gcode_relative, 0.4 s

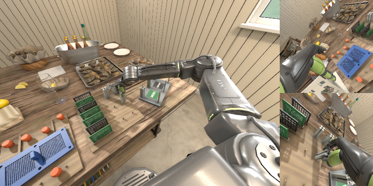R 542 -116 98, 2 -2 -100, 97 23 1, 21, tips 16 29 124, 24 66 125, 6 64 125, -10 40 64, -21 39 57. L 354 414 323, 0 -1 -100, -100 0 0, 96, tips 15 12 123, 21 -106 124, 4 -106 125, -13 -107 122, -28 -104 102. Base. Camera 95 -33 546, 64 -30 -71, -42 -91 0

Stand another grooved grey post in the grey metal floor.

T1 G91 G1 X-0.7 Y-1.2 Z76.5 A0.0 B0.0 C0.0 S5.7
T1 M100 (middle) 0.5 -1.4 0.1
T1 M100 (ring) 0.1 0.2 -4.2
T1 M100 (little) 0.0 1.1 -2.1
